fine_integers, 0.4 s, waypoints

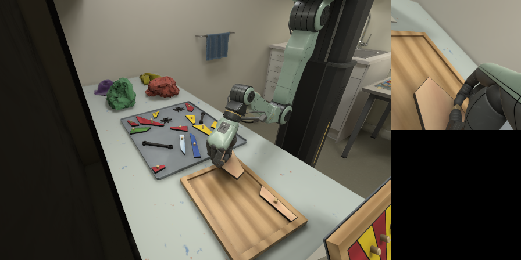R 568 110 65, 4 0 -100, 95 31 4, 0, tips 22 42 128, 25 67 130, 8 53 76, -13 51 68. Base. Camera 940 547 566, -44 -73 -53, -85 52 -2
56794,11034,6544,18235,25184,342,0,2235,4158,12799,2459,6726,13027,827,5311,7640,-1344,5079,6796,0,0,0

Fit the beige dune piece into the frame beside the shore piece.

55538,16901,5850,14767,27561,509,9,2339,4929,12471,2560,6067,12646,827,5268,7664,-1342,5045,6821,5,0,3
